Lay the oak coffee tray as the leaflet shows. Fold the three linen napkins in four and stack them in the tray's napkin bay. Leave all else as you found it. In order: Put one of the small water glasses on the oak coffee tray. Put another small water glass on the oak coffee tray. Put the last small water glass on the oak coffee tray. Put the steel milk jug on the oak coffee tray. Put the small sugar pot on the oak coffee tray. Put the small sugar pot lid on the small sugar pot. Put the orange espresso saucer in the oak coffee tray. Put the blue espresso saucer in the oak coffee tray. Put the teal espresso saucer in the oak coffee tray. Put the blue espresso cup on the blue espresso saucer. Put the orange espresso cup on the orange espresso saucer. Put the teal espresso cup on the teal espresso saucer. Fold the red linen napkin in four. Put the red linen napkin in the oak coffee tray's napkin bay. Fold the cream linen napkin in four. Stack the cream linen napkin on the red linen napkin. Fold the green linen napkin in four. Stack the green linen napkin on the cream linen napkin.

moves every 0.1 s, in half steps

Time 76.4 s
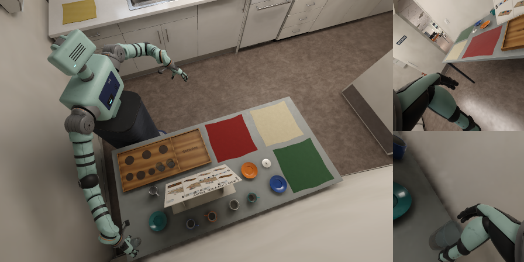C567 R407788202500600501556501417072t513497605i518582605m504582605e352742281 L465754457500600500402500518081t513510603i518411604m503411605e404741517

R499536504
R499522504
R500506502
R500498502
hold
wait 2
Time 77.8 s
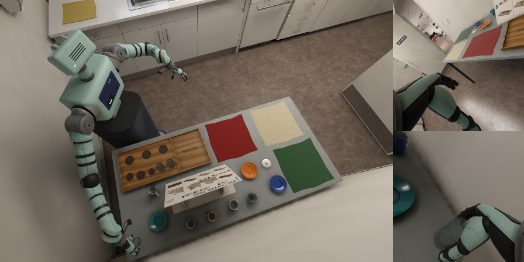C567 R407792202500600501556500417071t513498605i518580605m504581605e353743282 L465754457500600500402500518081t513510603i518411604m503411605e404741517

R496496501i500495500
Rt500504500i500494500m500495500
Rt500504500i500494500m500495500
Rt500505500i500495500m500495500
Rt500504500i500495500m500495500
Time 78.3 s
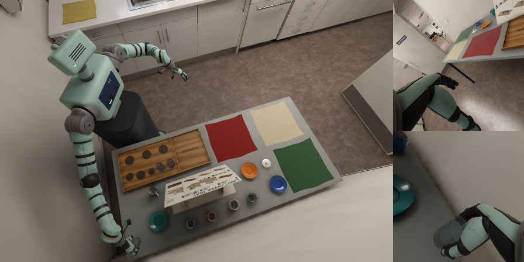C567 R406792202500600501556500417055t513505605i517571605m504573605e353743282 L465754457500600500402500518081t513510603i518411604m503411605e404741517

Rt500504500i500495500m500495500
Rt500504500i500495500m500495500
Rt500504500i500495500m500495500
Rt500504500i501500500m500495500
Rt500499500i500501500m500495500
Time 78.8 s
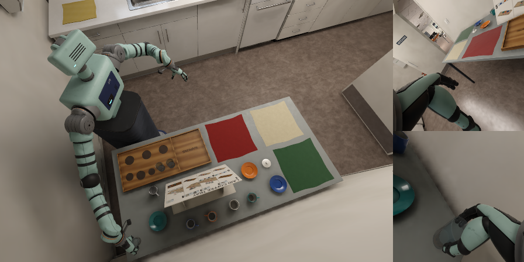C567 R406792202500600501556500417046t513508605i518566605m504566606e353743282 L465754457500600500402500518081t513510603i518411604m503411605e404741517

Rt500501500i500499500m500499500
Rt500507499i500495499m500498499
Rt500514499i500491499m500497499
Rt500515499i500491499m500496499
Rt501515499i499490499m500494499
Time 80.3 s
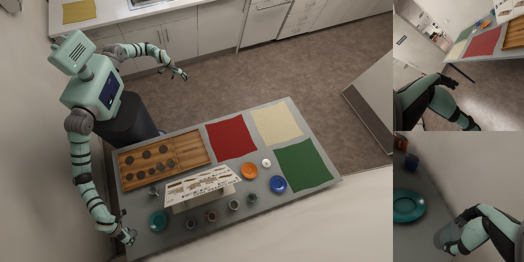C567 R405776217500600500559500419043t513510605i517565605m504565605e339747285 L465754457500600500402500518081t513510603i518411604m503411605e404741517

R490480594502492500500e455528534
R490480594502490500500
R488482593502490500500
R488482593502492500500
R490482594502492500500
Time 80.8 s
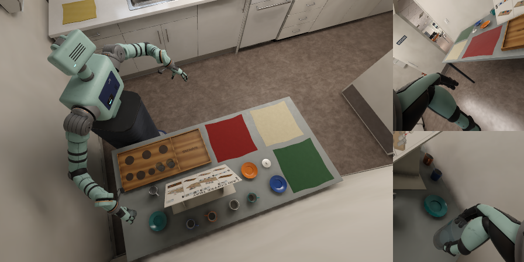C567 R402772242500600499565499424043t513510605i517565605m504565605e326753294 L465754457500600500402500518081t513510603i518411604m503411605e404741517

R492484594502492500500
R501490594502492500500
R511498592e496518524
R519504591e510524524
R526508590e516526523
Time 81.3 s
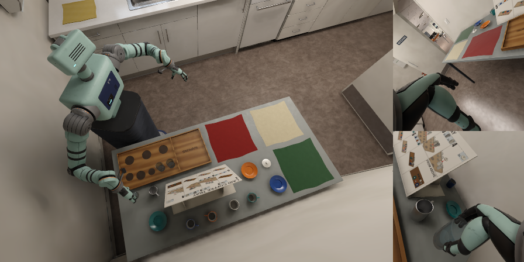C567 R403771268500600499568499427043t513510605i517565605m504565605e322757301 L464754457500600500402500518081t513510603i518411604m503411605e404741517

R530510589
R528510589
R528510591
R528512589
R529518581
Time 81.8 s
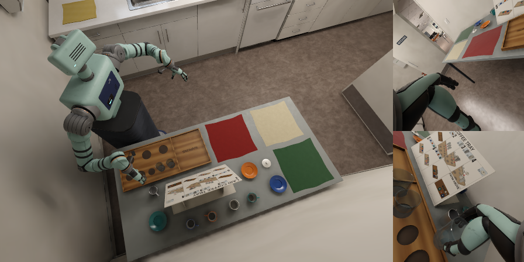C567 R412774292500600499568499427043t513510605i517565605m504565605e330765309 L465754457500600500402500518081t513510603i518411604m503411605e404741517

R532526569
R529536548
R523540529
R512536512
R502526502
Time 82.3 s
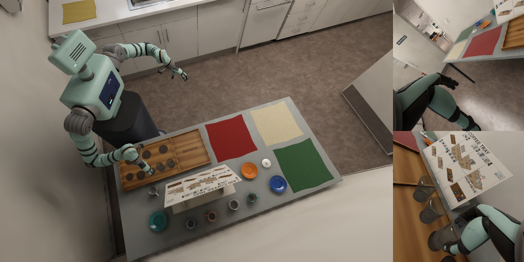C567 R419784304500600499568500427043t513510605i517565605m504565605e334769315 L465754457500600500402500518081t513510603i518411604m503411605e404741517

R496512499
hold
hold
hold
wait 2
R498498498
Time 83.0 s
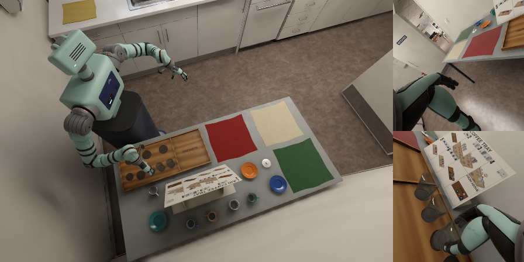C567 R419786304500600500568500427043t513510605i517565605m504565605e333769314 L465754457500600500402500518081t513510603i518411604m503411605e404741517

hold
hold
hold
R498498500
R500500502
R500500502
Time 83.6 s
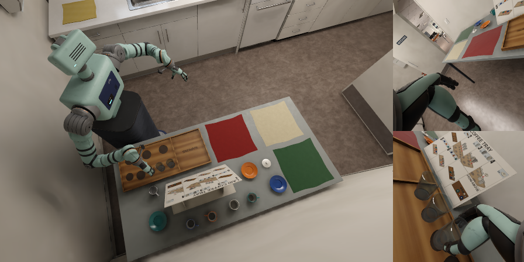C567 R419787304500600500568500427043t513510605i517565605m504565605e333768314 L465754457500600500402500518081t513510603i518411604m503411605e404741517

R498502502
R498502500
R498502500
R498502500
R498504500
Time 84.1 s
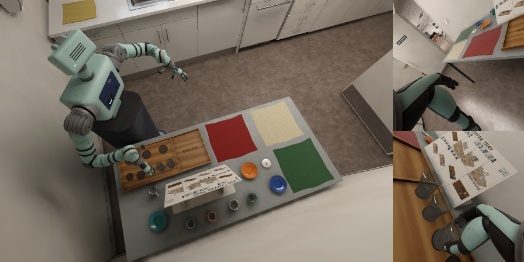C567 R419788304500600500568500427043t513510605i517565605m504565605e332768314 L465754457500600500402500518081t513510603i518411604m503411605e404741517

R498504500
R500502500
R500502500
R498502500
R498502500
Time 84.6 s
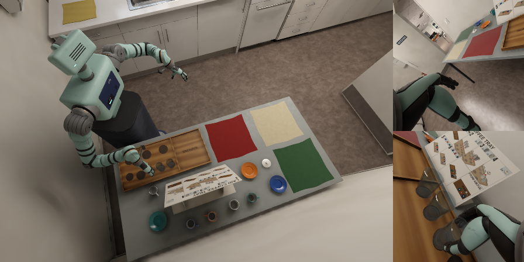C567 R419790304500600500568500427043t513510605i517565605m504565605e332768314 L465754457500600500402500518081t513510603i518411604m503411605e404741517

R498502500
R498502500
hold
R498498500
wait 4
R500498500
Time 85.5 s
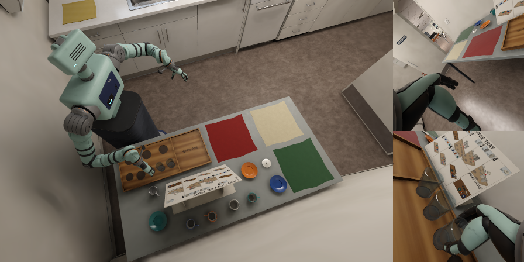C567 R419790304500600500568500427043t513510604i517565605m504565605e332768314 L465754457500600500402500518081t513510603i518411604m503411605e404741517

Rt501507499i500495499m500497499
Rt501500500i500500501m500499500
R498498500t500499500i500501500m500501500
Rt500499500i500502500m500502500
Rt500498500i500502499m500503500
Rt500498500i500503500m500503500
Rt500493500i500509500m500509500
Rt500488500i500514500m500514500
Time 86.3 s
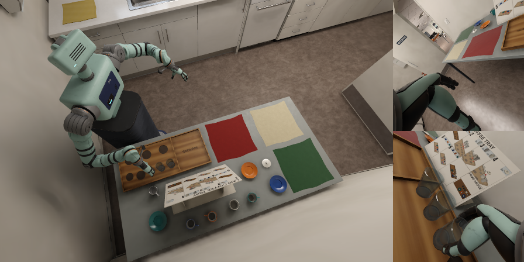C567 R419790304500600500568500427052t513506604i518570605m503570606e332768314 L465754457500600500402500518081t513510603i518411604m503411605e404741517

Rt500491500
hold
hold
hold
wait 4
R498490500
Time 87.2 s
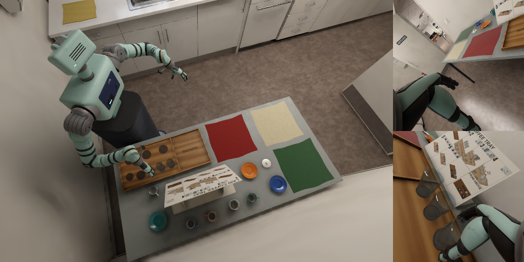C567 R419790304500600500568500427073t513496604i518581605m503582606e332768314 L465754457500600500402500518081t513510603i518411604m503411605e404741517

R498474500
R498454500
R498438500
R501438494500494500500
R503454482500484500500e515490472
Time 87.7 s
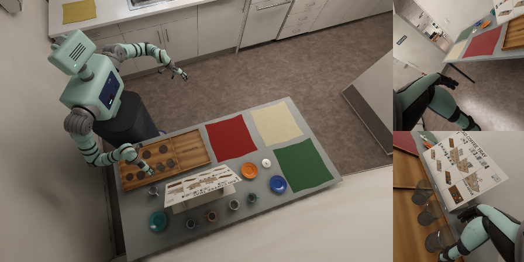C567 R419778303500600500570500428073t513496604i518581605m503582606e337770316 L465754457500600500402500518081t513510603i518411604m503411605e404741517

R505476472500474500500e495476450
R507492465500468500500
R507498463500466500500
R507500463500466500500
R507500463500464498500
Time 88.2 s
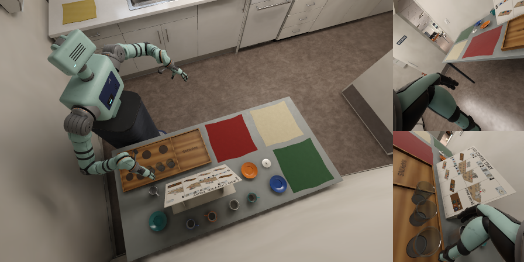C567 R421776294499600500588500452073t513496604i518581605m503582606e334762302 L465754457500600500402500518081t513510603i518411604m503411605e404741517

R507500463500464498500
R509500463500466500500
R509500463500466500500
R507500463500466498500
R507500463500466498500
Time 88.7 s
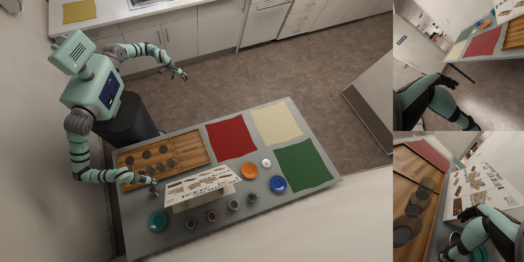C567 R424776284500600500599500484073t513496604i518581605m503582606e332754293 L465754457500600500402500518081t513510603i518411604m503411605e404741517

R507498463500464500500
R509498463500464500500e518484479
R508508467500468498500
R505522474500474498500
R503536482500484500500
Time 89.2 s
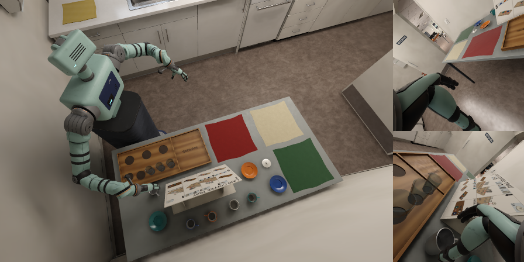C567 R426779274500600501599499515073t513496604i518581605m503582606e336751289 L465754457500600500402500518081t513510603i518411604m503411605e404741517

R501548492498492500500
R498548500498498500500
R497538504
R498524502
R498508502
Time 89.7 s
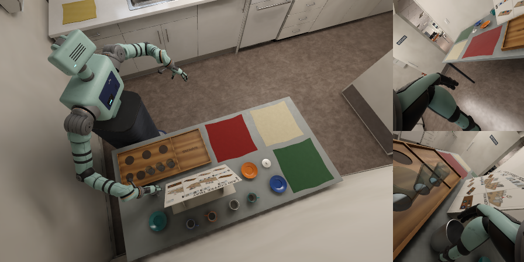C567 R427791273500600501598500519073t513496604i518581605m503582606e337755293 L465754457500600500402500518081t513510603i518411604m503411605e404741517

hold
hold
R498500500
R496504499
R496506501
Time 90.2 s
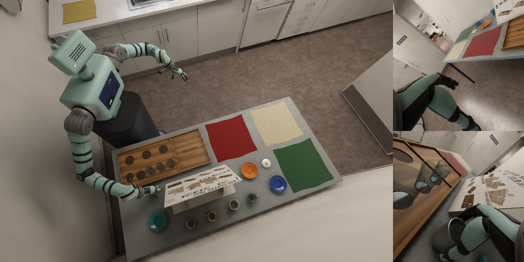C567 R426793273500600501598500518073t513496604i518581605m503582606e337755293 L465754457500600500402500518081t513510603i518411604m503411605e404741517

R498506502
R498502500498500500500
hold
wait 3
Rt500505500i500494500m500496500
hold
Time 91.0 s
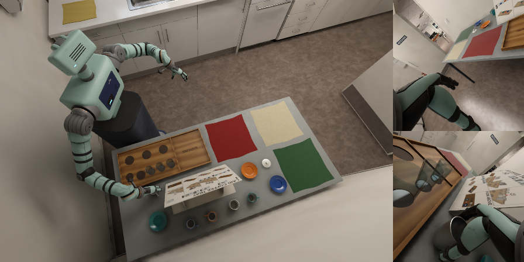C567 R426794273500600500598500518069t513499605i518579605m503580606e337756294 L465754457500600500402500518081t513510603i518411604m503411605e404741517

Rt500505500m500496500
Rt500505500i500495500m500495500
Rt500505500i500494500m500495500
Rt500505500m500495500
Rt500505500i500495500m500495500
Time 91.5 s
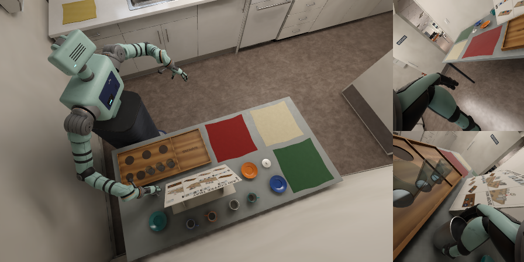C567 R426794273500600500598500518054t513506605i518571605m503573606e337756294 L465754457500600500402500518081t513510603i518411604m503411605e404741517

Rt500505500i500495500m500495500
R498496502t500504500i500495500m500495500
Rt500504500i501500500m500495500
Rt500499500i500501500m500495500
Rm500495500
Rt500506500i500496500m500498499
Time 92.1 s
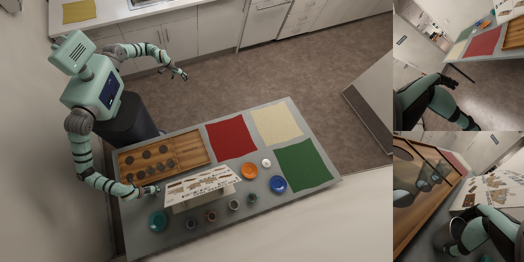C567 R426794273500600500598500518049t513507605i518569605m503567606e337756294 L465754457500600500402500518081t513510603i518411604m503411605e404741517

Rt500514499i500491499m500498499
Rt501520498i500488499m500496499
Rt501518498m500495499
Ri499488499m500493499
hold
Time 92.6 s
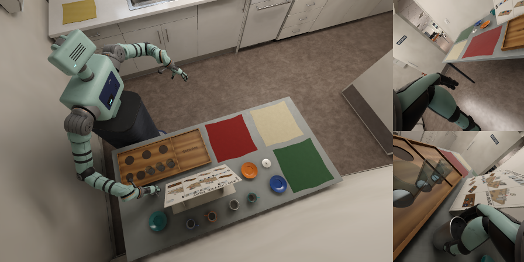C567 R426794273500600500598500518045t513510605i518567605m503567605e337756294 L465754457500600500402500518081t513510603i518411604m503411605e404741517

Rt501517497i499488498
Rt501518497
hold
R500490502e498486491 L498492502e501472515
R500476502e488446469 L498478502e505418536
R498460502e482410454 L498460502e506380542
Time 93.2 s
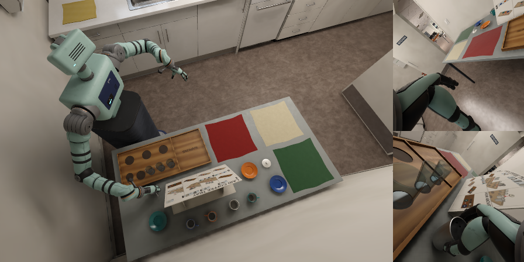C567 R427791273500600500598500518045t513510604i518567605m503567605e336751290 L465752457500600501402500518081t513510603i518411604m503411605e405733521

R496452499e484396454 L496452501e506372534
R496454499e491398460 L496452501e504384523
R498460502e498408469 L498460502e503402515
R498474502e501426474 L500476502e502426509
Re502454480 Le503456507
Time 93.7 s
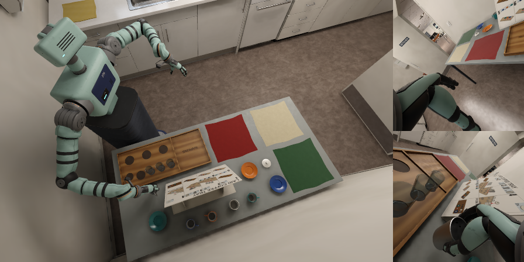C567 R426781273500600499598500518045t513510604i518567605m503567605e334725280 L464741457500600501402500518081t513510603i518411604m503411605e406704527

hold
hold
hold
hold
R487496504500506500500
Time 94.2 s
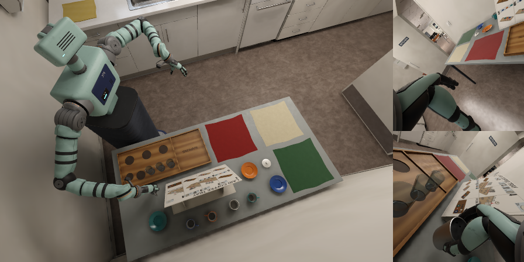C567 R426781273500600500598500518045t513510604i518567605m503567605e334723279 L465742457500600500402500518081t513510603i518411604m503411605e406702527

R476496508500512500500
R465496514500518500500
R456496518500524500500
R447496521500528500500
R443496522500530500500
